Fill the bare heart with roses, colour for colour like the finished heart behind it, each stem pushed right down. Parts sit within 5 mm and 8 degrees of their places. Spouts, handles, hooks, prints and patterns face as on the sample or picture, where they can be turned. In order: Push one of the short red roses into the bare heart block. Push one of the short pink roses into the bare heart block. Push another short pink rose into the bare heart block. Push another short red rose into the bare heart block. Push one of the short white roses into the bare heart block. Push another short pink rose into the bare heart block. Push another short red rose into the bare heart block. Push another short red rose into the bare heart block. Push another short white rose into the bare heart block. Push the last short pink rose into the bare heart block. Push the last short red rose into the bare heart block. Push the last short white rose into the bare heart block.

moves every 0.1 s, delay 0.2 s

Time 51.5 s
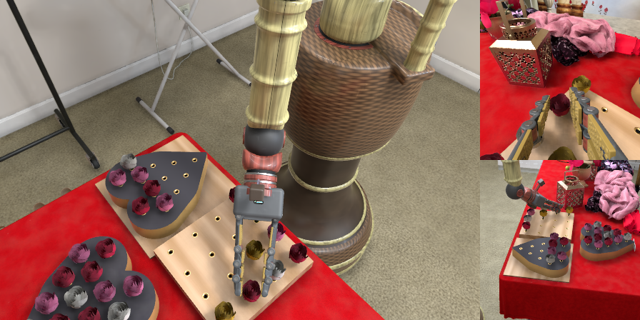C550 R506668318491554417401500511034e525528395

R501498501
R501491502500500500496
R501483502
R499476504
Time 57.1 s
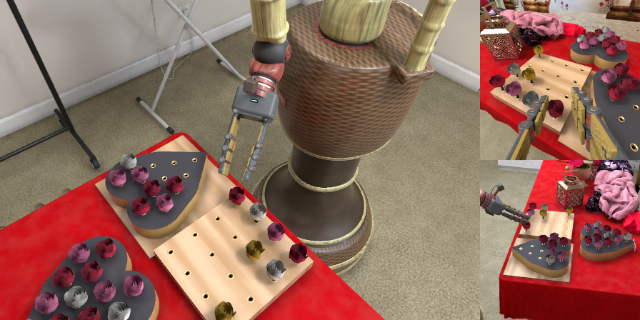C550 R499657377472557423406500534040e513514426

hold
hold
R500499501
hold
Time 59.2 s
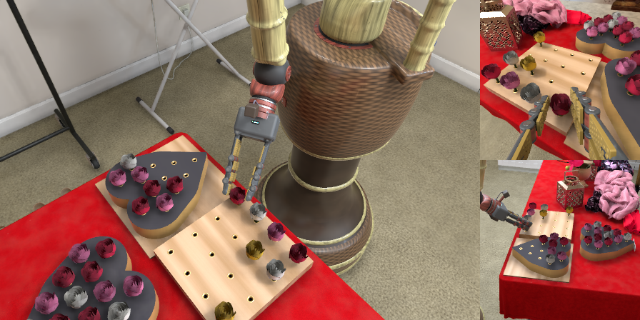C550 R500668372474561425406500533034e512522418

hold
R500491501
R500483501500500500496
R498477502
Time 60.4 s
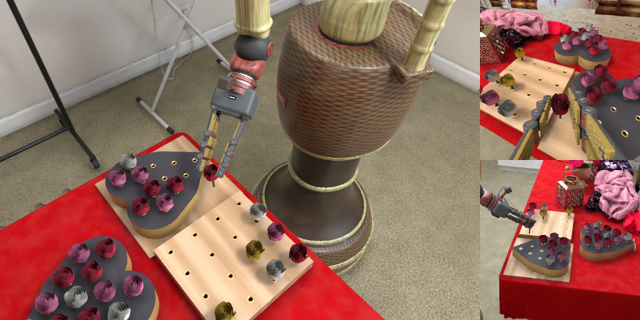C550 R483655379466560428410500543030e512509432

R452496525499515501500
R454499524499512501500
R458501521499510501500
R469504516500506501500
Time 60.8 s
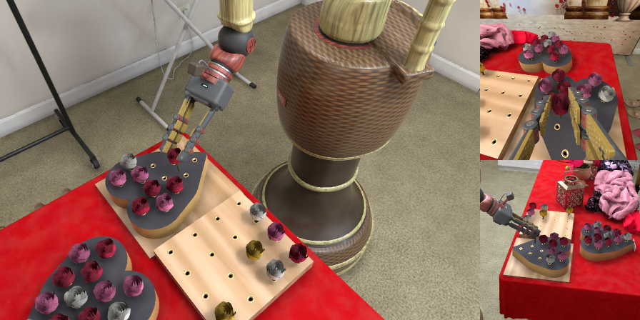C550 R463653389451558435421500561030e507509439

R482506510
R493504505
hold
hold
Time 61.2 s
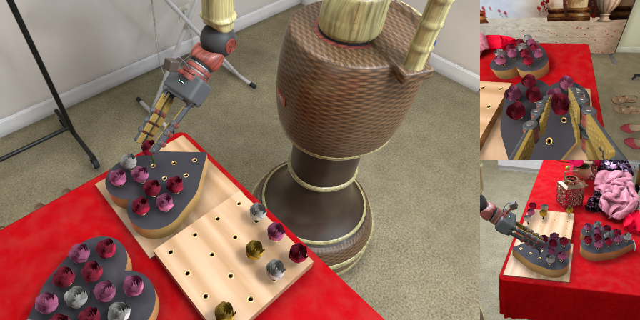C550 R450654396445557439426500567030e502512443

hold
R500502502500500502500
R500505502501500503500
R501508502
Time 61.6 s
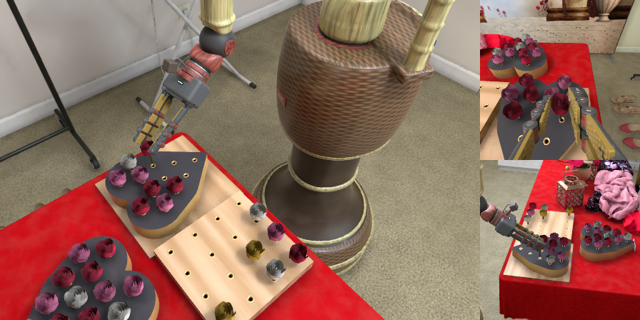C550 R449655396444557439426500568030e502513443

R501510501
R501513501
R501514501
R501514501
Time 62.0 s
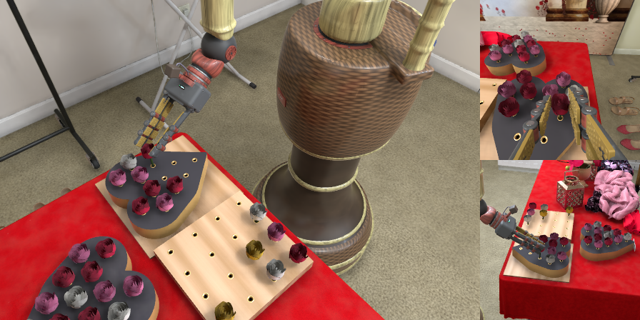C550 R449659397443556440426497568030e500517442

R501512501
R501508501
R501504501500500500510
R501503501500500499509
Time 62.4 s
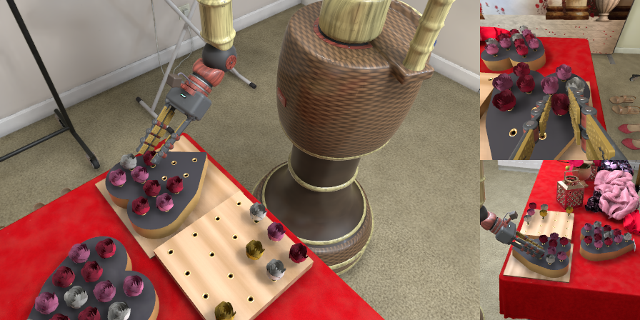C550 R449665396443556440426497568030e496522441

R501501501
R501501501501500499500
hold
hold
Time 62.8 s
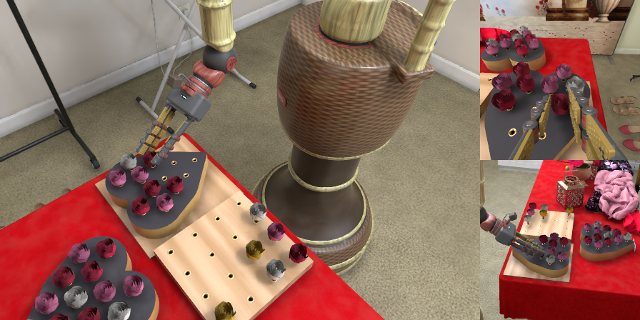C550 R449665397442555439426498568031e496523441

hold
hold
hold
hold
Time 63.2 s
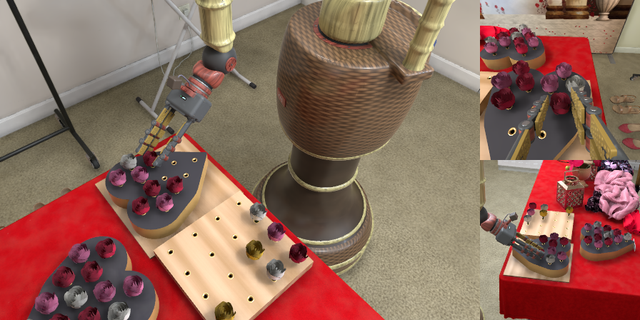C550 R449666396443556440426497568040e496523440

R502491503
R505482504
R511470505500499500500
R519463503500497500500
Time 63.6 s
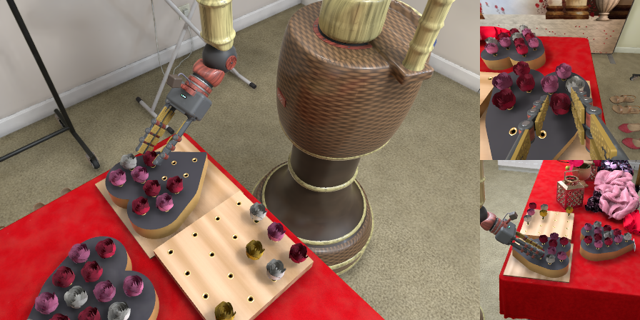C550 R449665397443556440426497568040e497522441

R529463497500494500500
R539469489499491500507
R545480482499489499500
R548490477500487499500
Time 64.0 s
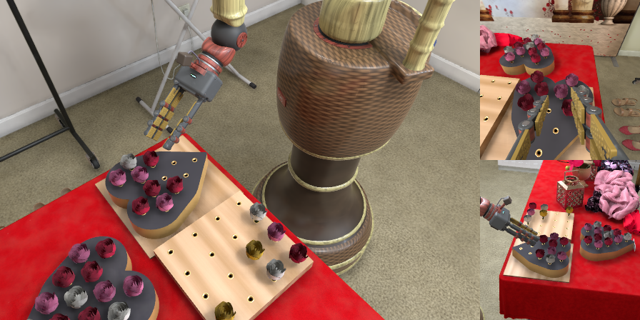C550 R458650397446556437423497563040e506509444

R549498475500485499500
R549503474499484499500e501505483
R548507473499484499500e499509480
R547510472499485499500e500512476
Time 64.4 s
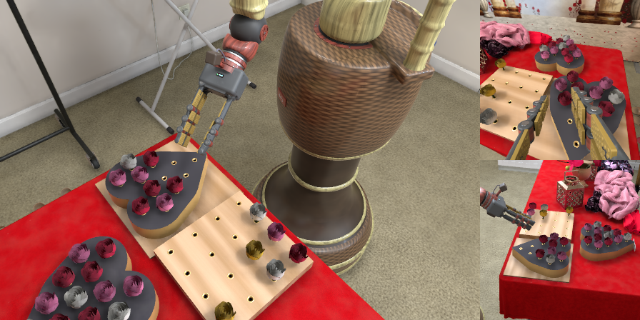C550 R478647387459557428412498548043e514504441

R546514471500486499500e501516472
R545515471499487499500
R541516472499490499500
R537517476499493499500
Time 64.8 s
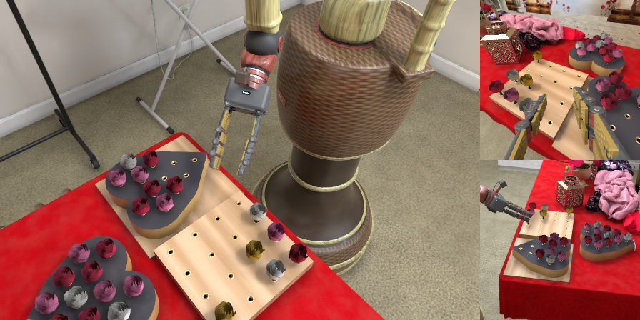C550 R497652375475557422405499530047e515507431

R527514481
R517511488500498500500
R507505495
hold
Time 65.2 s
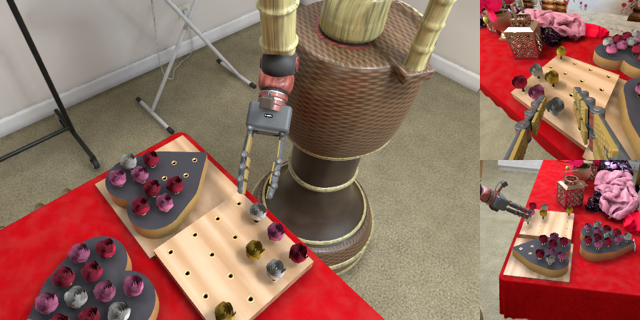C550 R510659365482557420402500522047e519515418

hold
R501498501
R501499500
R501503498499500500500
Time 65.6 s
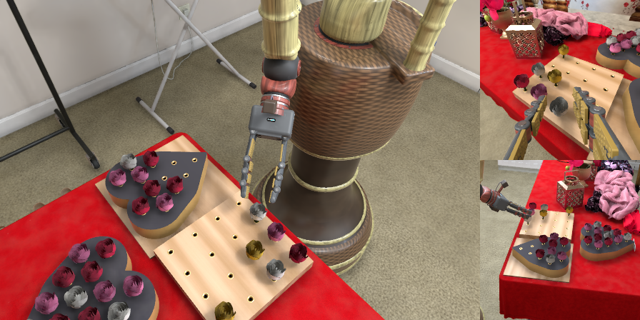C550 R511660365482557420402500522047e519517416

R500508496498500500500
R500512495498500501500
R500513495498500501481
R500511496
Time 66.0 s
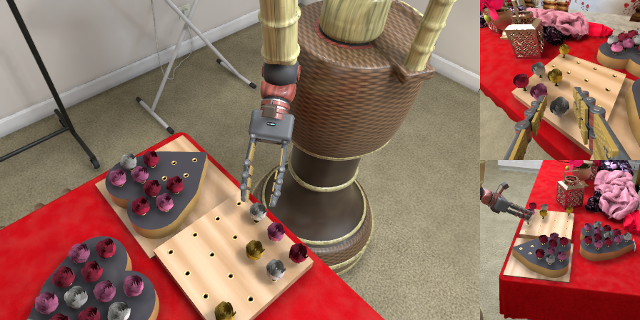C550 R511662363482556419402500522047e519519414

R500508499499500500500
R501504501
R501501502
hold
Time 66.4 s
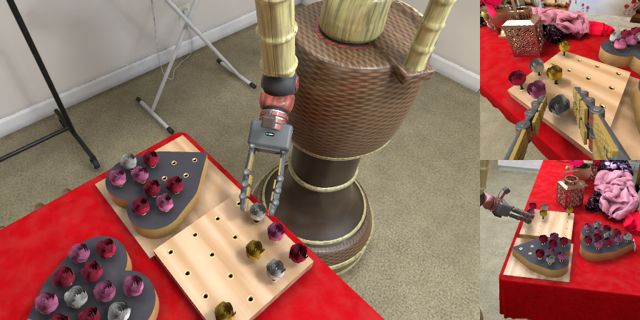C550 R511668361482554418402500521043e517526411

hold
hold
hold
R501491501
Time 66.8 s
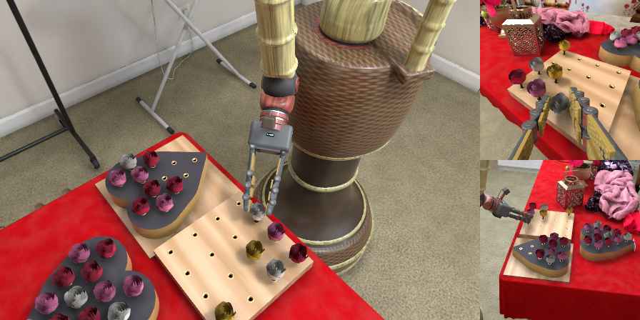C550 R511668361482554418402500521032e516527411

R501483501
R499474502500500500496
R495470505500501500500
R484468510500503500500
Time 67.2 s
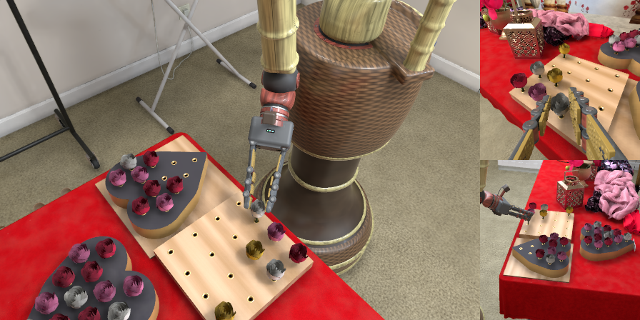C550 R511664361482554418402500522031e518524412

R472469515500505500500
R462472519500509500500
R457477521500513499500
R455482522501515500500
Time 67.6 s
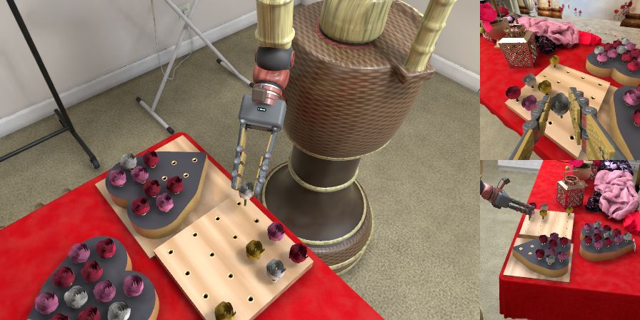C550 R502651366478554419404500527031e520511421

R454485522501517500500
R454489522501517500500
R453494523501517500500
R452500523501516500500
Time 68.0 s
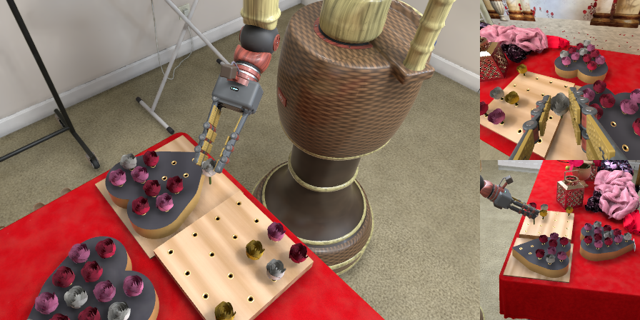C550 R483645375462555426412501547031e519503431

R453506522501515500500
R461516519501512500500
R470523515501508500500
R483523510
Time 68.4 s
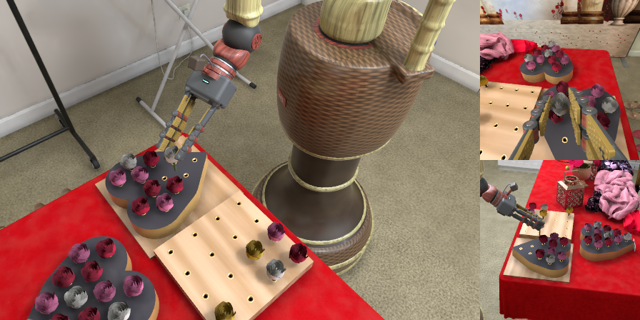C550 R463646384447556436423501564031e515503435

R493518505500502501500
R500509502
R502503501
hold
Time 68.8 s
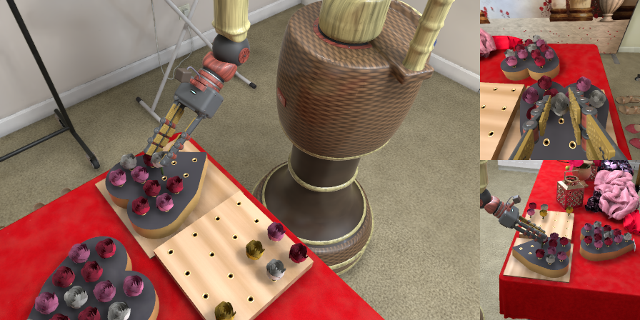C550 R457655387444557440427500568031e507511434

hold
R500502501500500499500
R500505502
R500508502500500499500
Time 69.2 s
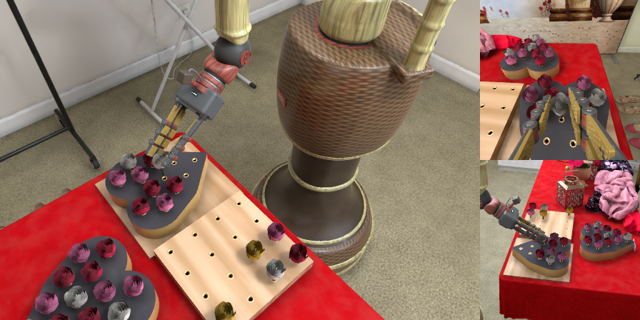C550 R457656387444557440427500568031e507512434

R501510502
R501512501
R501514501
R501514501
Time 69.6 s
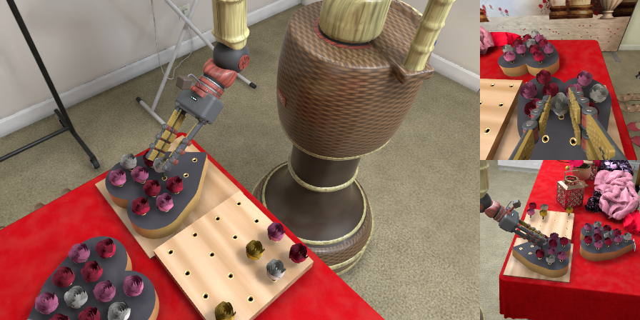C550 R457660387444557440427501568031e505515433

R500513501
R501509502
R501504502500500500510
R501503502501500499508
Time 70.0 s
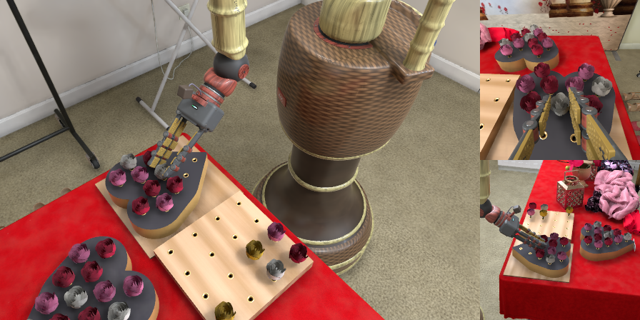C550 R457665387444557439427501568031e502521431

R501502501
hold
hold
hold
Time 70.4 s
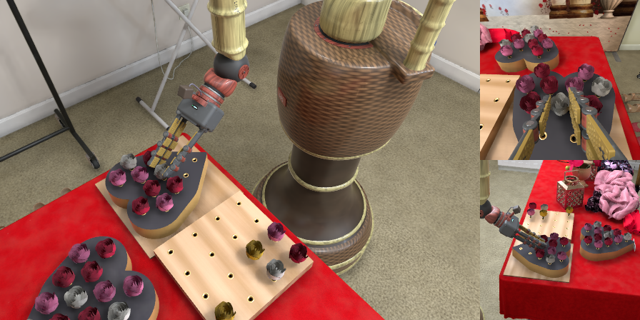C550 R457665387444556439427501568031e501522431

hold
hold
hold
hold
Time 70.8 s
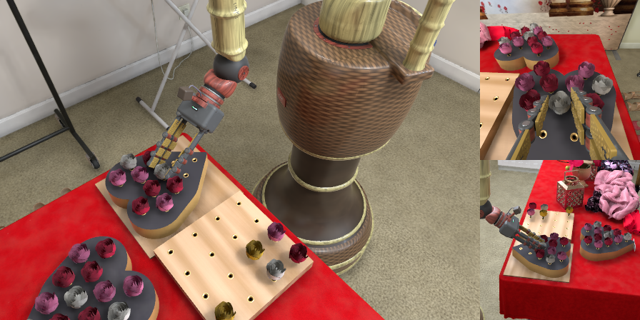C550 R457666387445557440427501568039e501522431

R502490503
R505481505
R512469505500499500500
R520462503500497500500
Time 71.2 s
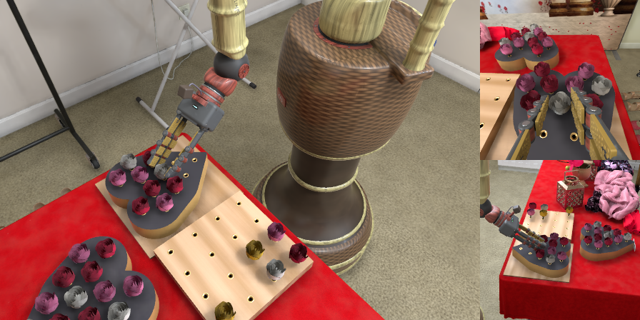C550 R457664387445557440427501568039e502521432

R531463495500493500500
R541470487500489500507
R547481480500485500500
R549490476499483500500
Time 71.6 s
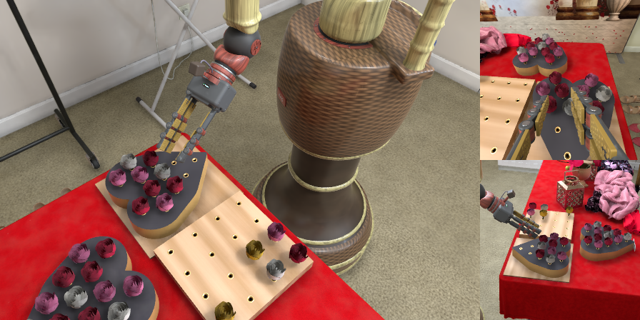C550 R467650387449558437423501563039e511508435

R549499474499482500500e504501486
R548503473499481500500e501506482
R547508472500481500500e501510480
R547511471500482500500e502513478
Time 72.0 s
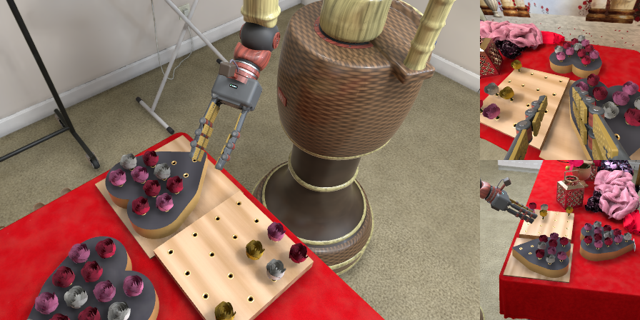C550 R487647376464558427410500544046e518503433

R547513471499483500500e502516473
R546514470499484500500
R543517471499488500500
R537516474499492500500
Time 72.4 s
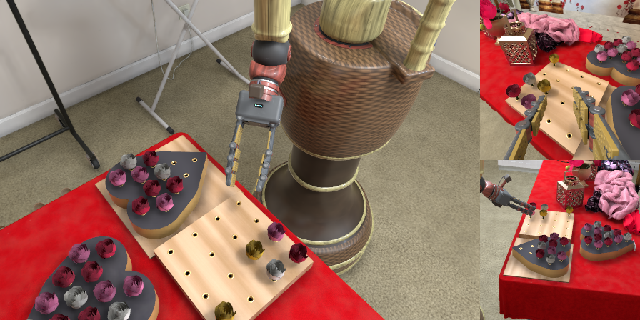C550 R506652364482558420402500521046e520507423

R529515481500495499500
R518511487
R508505495
R503501499
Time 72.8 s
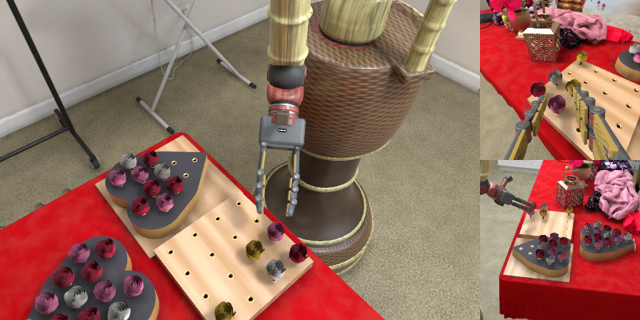C550 R519659354491558419401500511046e525514411

hold
hold
R501498501
hold
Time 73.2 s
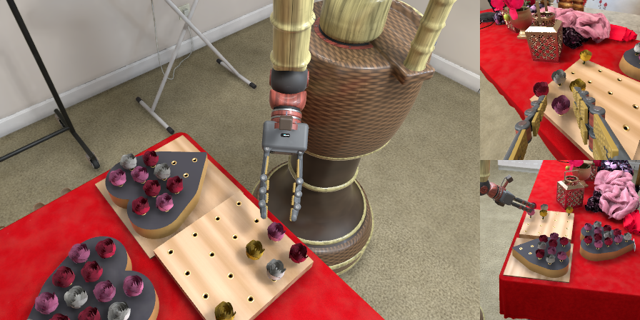C550 R520660353491557419401500511046e526516409

R500501499
R500505496
R500509493501500500500
R499512492
R499512494501500500482
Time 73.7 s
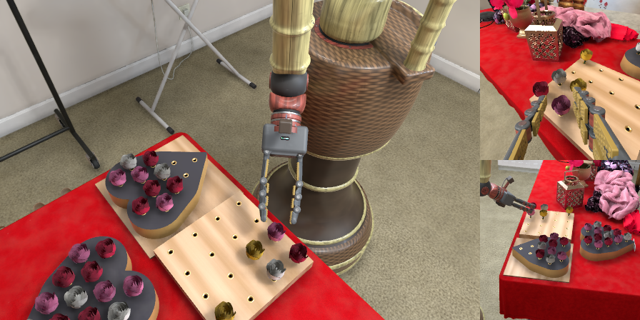C550 R520662352491558419401500511046e526517408

R500510498501500500500
R500505500
R501502501
hold
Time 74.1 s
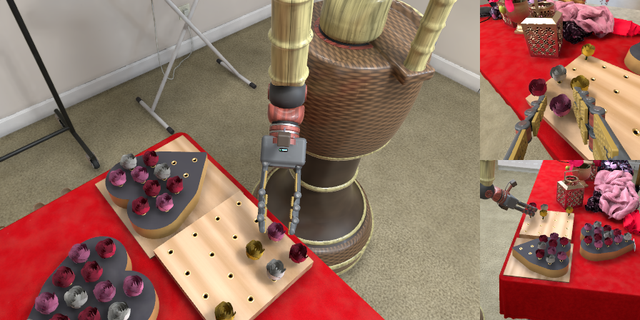C550 R520667349492559420401500511046e526522404

R501499501
hold
hold
hold
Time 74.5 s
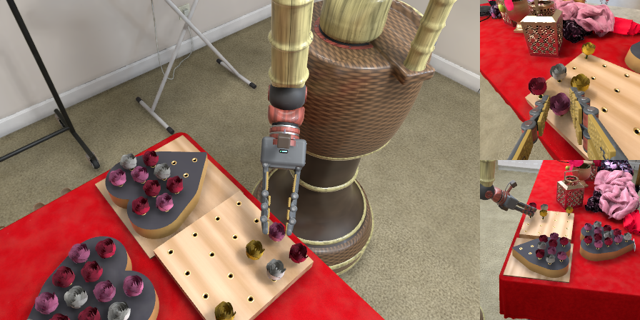C550 R520668349491559420401500511033e526523404

hold
R500499501500500500496
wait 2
R501491501
R500484501
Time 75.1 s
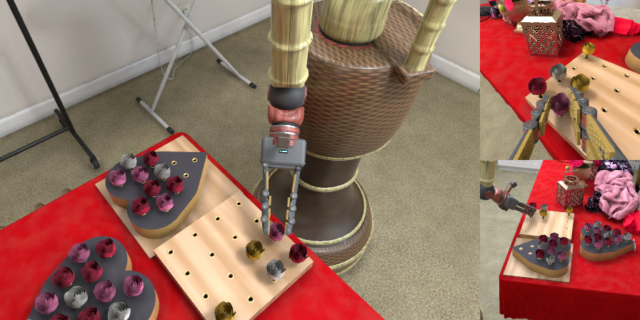C550 R520668349492559420401500511031e525523404

R499478501
R496478504
R487480511500501500500
R477484519500503500500
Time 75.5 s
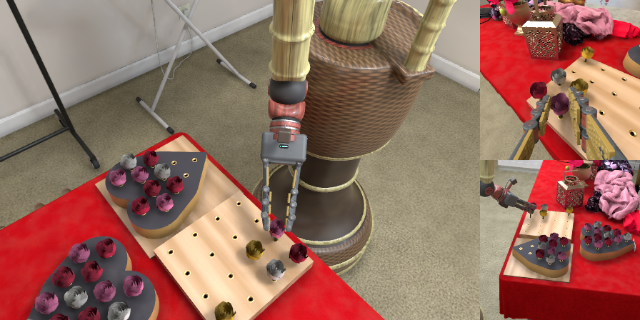C550 R520663349491559420401500511031e527518406

R468487527499507500500
R462488531499511501500
R460490533499514501500
R460492533500516501500
